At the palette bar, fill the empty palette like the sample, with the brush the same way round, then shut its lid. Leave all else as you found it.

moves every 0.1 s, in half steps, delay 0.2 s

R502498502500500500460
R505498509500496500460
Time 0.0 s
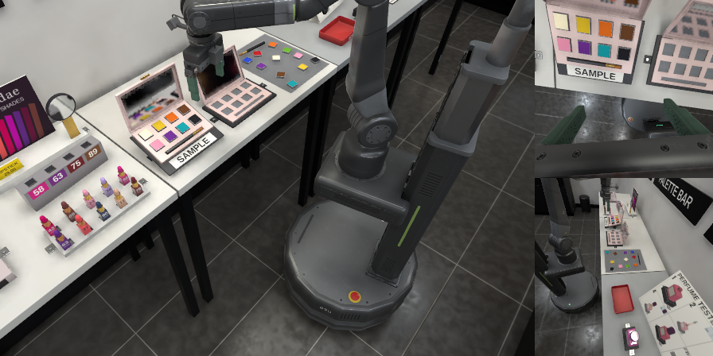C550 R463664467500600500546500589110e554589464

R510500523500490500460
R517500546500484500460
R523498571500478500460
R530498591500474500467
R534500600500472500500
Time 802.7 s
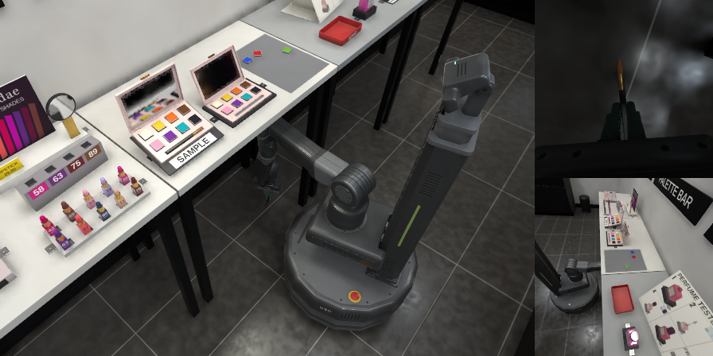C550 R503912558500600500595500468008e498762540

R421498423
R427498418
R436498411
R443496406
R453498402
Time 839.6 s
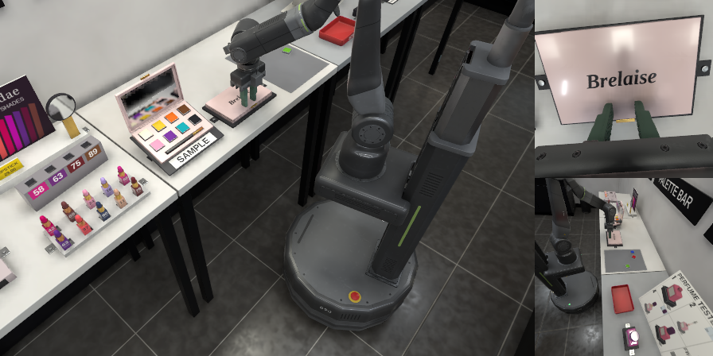C550 R488707504499600500566500576030e552589474

hold
hold
hold
hold
hold
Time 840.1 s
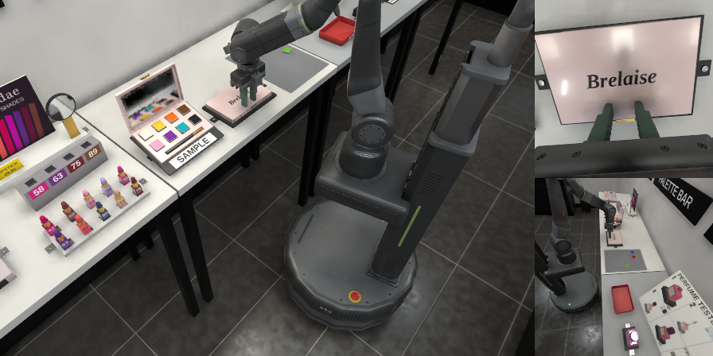C550 R488707504499600500566500576030e552589474

hold
hold
hold
hold
hold
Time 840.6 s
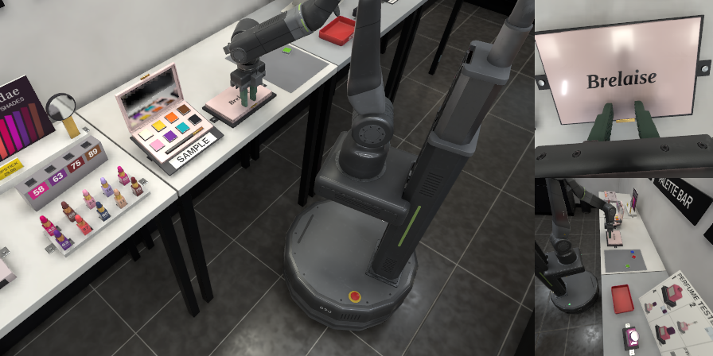C550 R488707504499600500566500575030e552589474

hold
hold
hold
hold
hold
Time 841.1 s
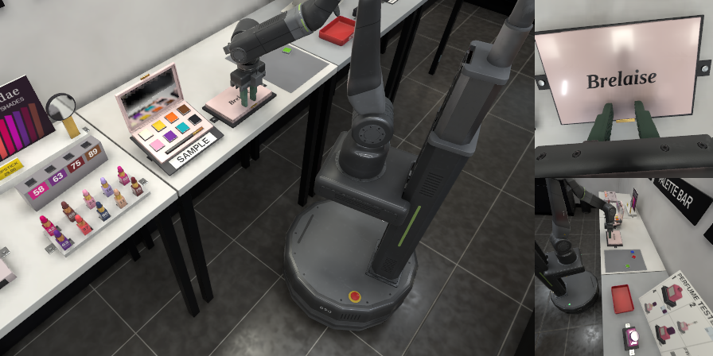C550 R488707504499600500566500575030e552589474

hold
hold
hold
hold
hold
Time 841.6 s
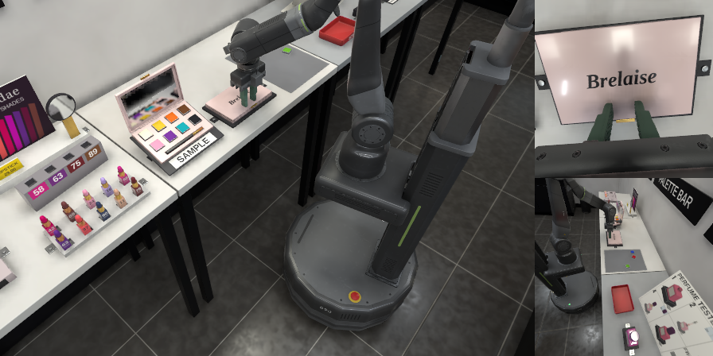C550 R488707504499600500566500575030e552589474

hold
hold
hold
hold
hold
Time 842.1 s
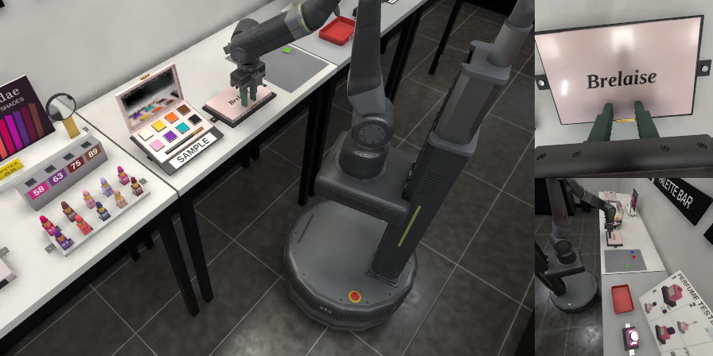C550 R488707504499600500566500575030e552589474

hold
hold
hold
hold
R502528500
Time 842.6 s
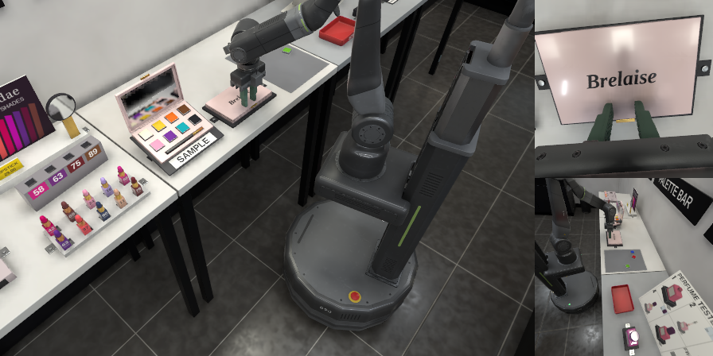C550 R488707504499600500566500575030e552589474

R502522500
R502516500
R502510500
R502504500
hold
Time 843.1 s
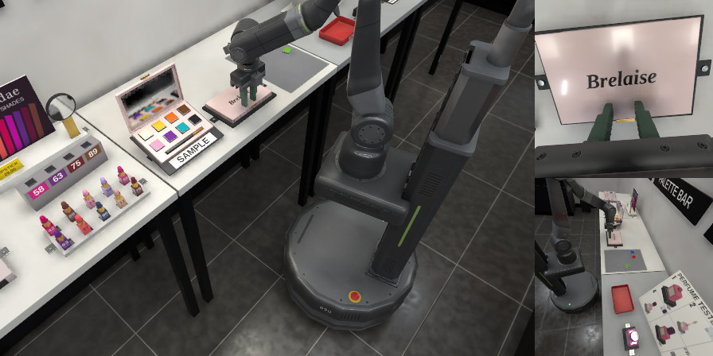C550 R488707504500600500566500575030e553589474

hold
hold
hold
hold
R500500500
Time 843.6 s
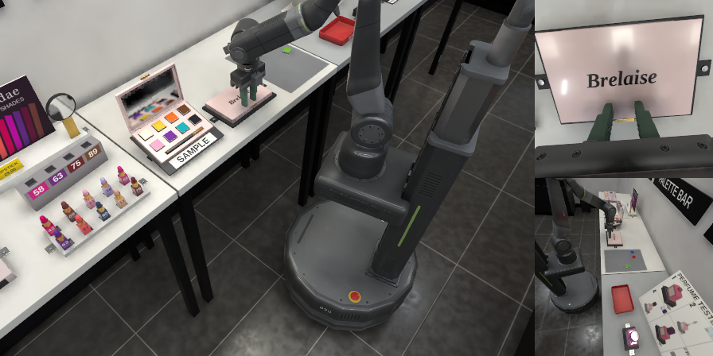C550 R488707504500600500565500576030e553589474

hold
hold
hold
hold
hold
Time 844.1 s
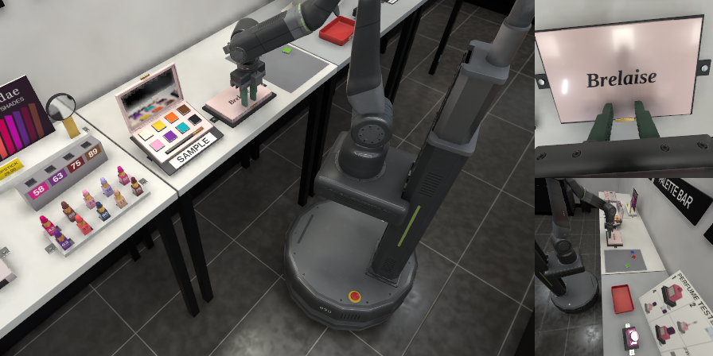C550 R488706504500600500565500576030e553589474

hold
hold
hold
hold
hold
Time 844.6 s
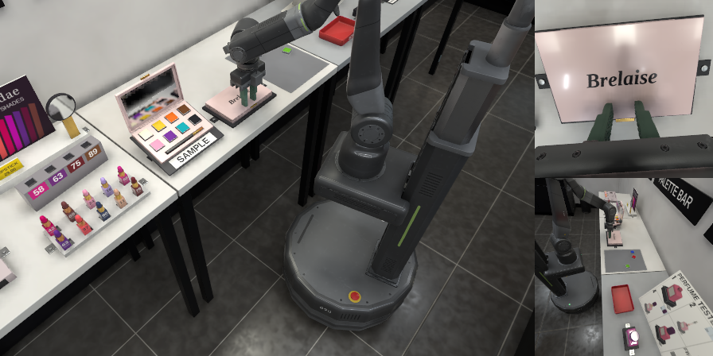C550 R488706504500600500565500576030e553589474

hold
hold
hold
hold
hold
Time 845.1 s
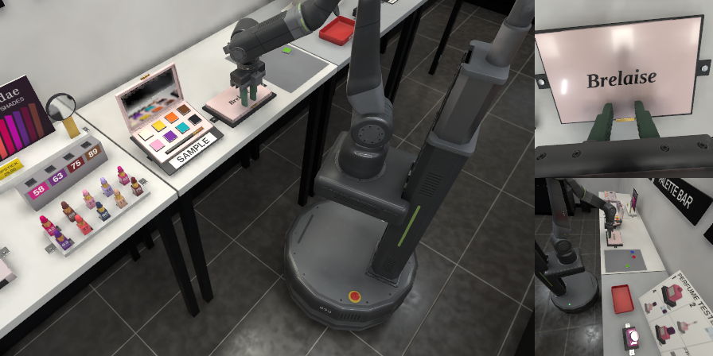C550 R488706504500600500565500576030e553589474

hold
hold
hold
hold
hold
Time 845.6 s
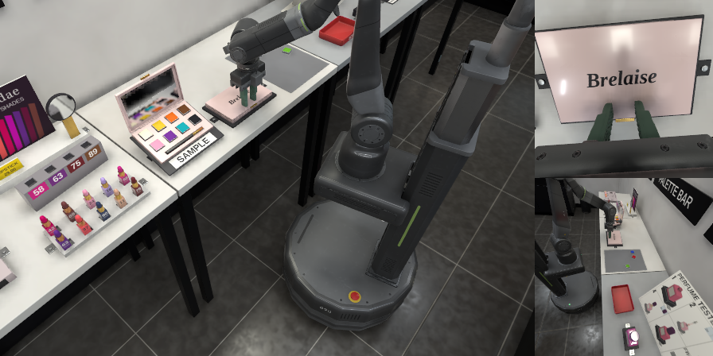C550 R488706504500600500565500576030e553589474

hold
R500502500
hold
hold
hold
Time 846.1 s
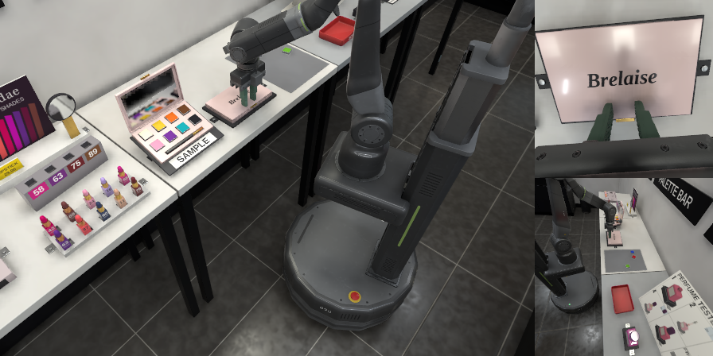C550 R488706504500600500565500576030e553589474

hold
hold
hold
hold
hold
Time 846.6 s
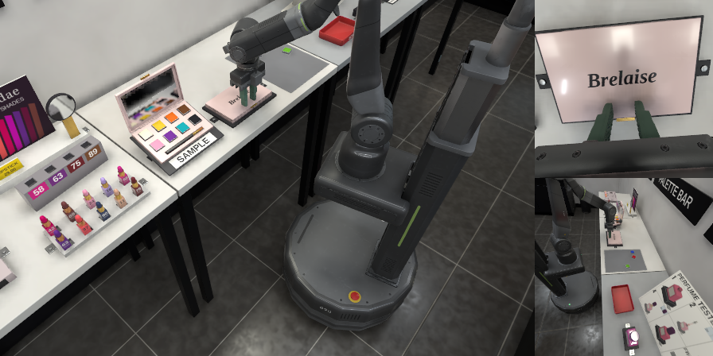C550 R488706504500600500565500576030e553589474

hold
hold
hold
hold
hold
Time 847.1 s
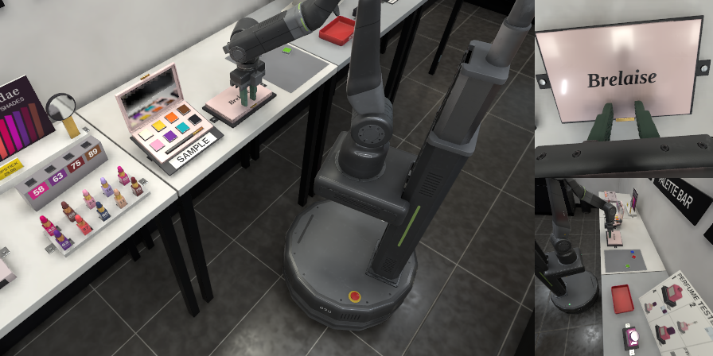C550 R488706504500600500565500576030e553589474

hold
hold
hold
hold
hold
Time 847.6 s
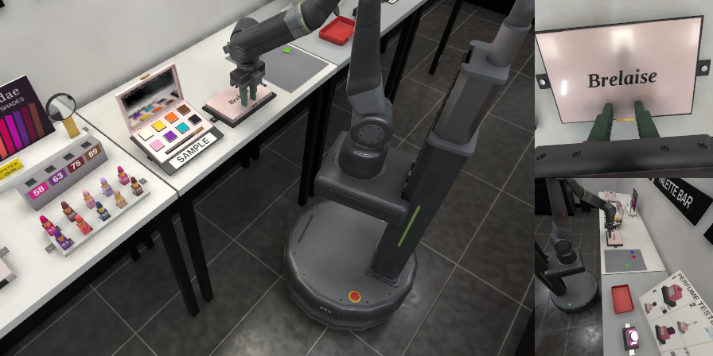C550 R488706504500600500565500576030e553589474

hold
hold
hold
hold
hold
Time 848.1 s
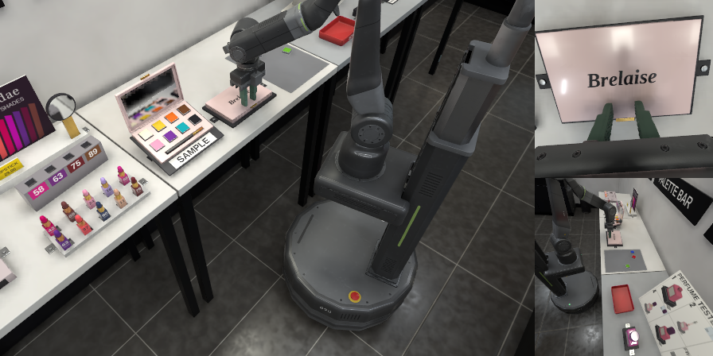C550 R488706504500600500565500576030e553589474

hold
hold
hold
hold
hold
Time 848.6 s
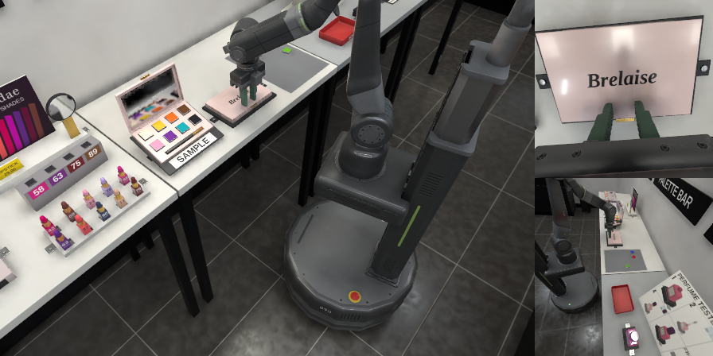C550 R488706504500600500565500576030e553589474

hold
hold
hold
hold
hold
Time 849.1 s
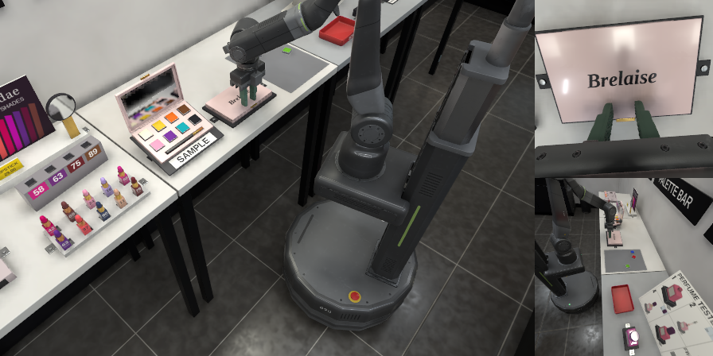C550 R488706504500600500565500576030e553589474

hold
hold
hold
hold
hold
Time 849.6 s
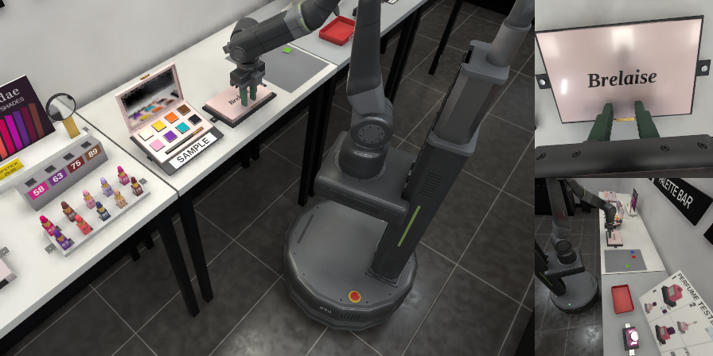C550 R488706504500600500565500576030e553589474

hold
hold
hold
hold
hold
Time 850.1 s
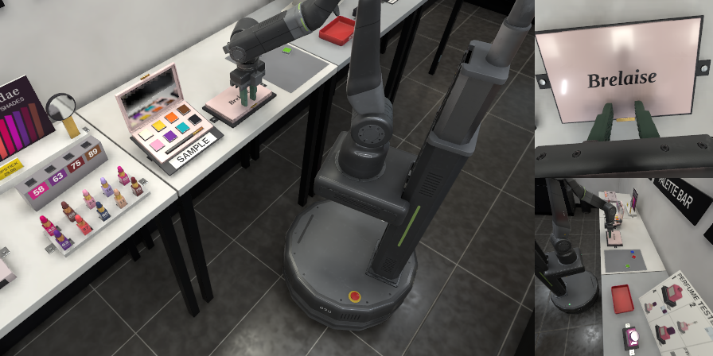C550 R488706504500600500565500576030e553589474

hold
hold
hold
hold
hold
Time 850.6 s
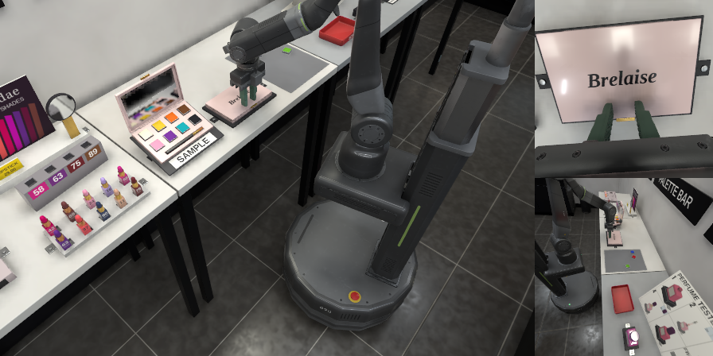C550 R488706504500600500565500576030e553589474

hold
hold
hold
hold
hold
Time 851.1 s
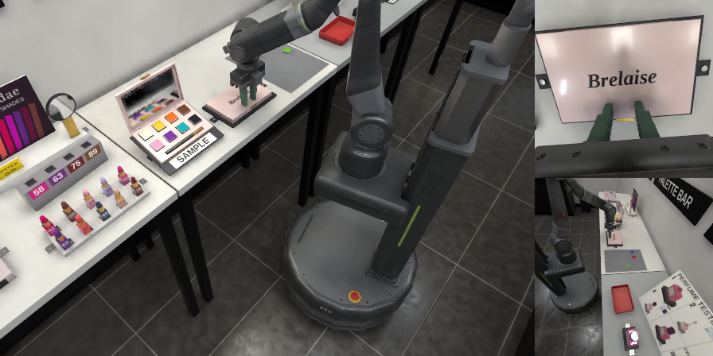C550 R488706504500600500565500576030e553589474

R502502502
R500504502
hold
hold
R502500500
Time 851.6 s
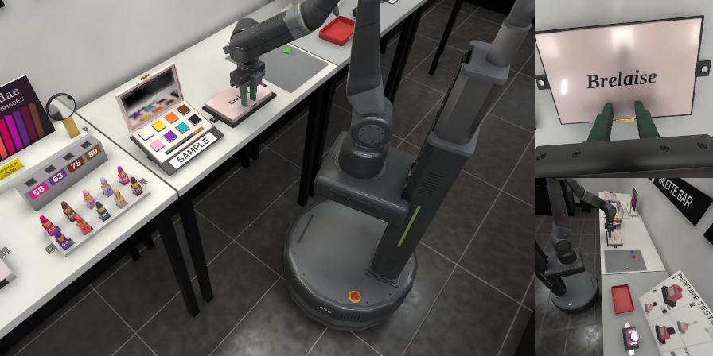C550 R488707504500600500565500576030e553589474

hold
hold
hold
R502498500
R502496500
hold
